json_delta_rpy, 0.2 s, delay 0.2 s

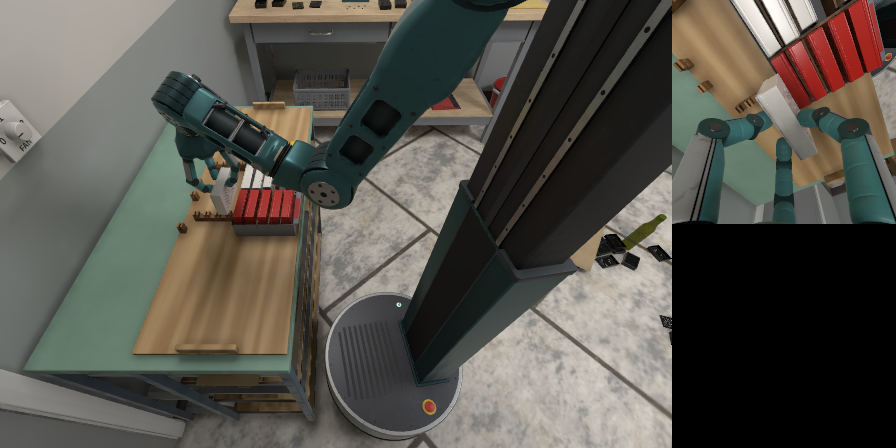R 453 -239 1018, -1 1 -100, -33 95 1, 29, tips 0 -22 152, 22 13 153, -19 11 152. Base. Camera 259 310 1505, -9 -61 -78, -99 15 -1

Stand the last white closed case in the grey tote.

{"arm": {"position": {"x": -39.5, "y": -30.5, "z": -2.2}, "rotation": {"roll": 0.1, "pitch": 0.2, "yaw": 0.5}, "grip": 0.10}}
